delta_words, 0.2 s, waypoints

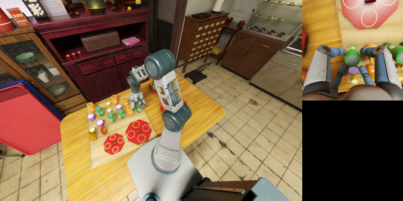R -111 690 517, 0 100 0, -91 0 41, 66, tips 0 -43 158, 42 0 158, 0 42 158, -42 0 157. Base. Camera 1545, 0 78 63, 100 0 0

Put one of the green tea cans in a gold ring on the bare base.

R down 10 tipaway 0 close 8t500503500i496500499m500497499r503500500 B500500500
